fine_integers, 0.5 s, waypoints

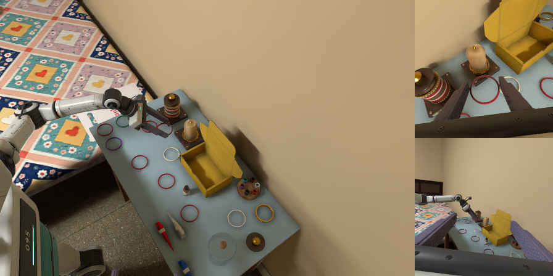R 394 -165 1127, 36 93 -7, 93 -36 0, 128. L 578 445 860, 68 -16 -71, -23 -97 -1, 71. Base. Camera 438 -319 1871, 24 53 -81, 94 -32 7
39408,-16491,112652,-15375,-10521,-14341,12800,57784,44492,85965,28151,-3312,11498,7075,0,0,0

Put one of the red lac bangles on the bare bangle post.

39429,-16497,112642,-15374,-10521,-14336,12800,67660,43404,90401,28071,-3278,11585,6762,-1,0,0
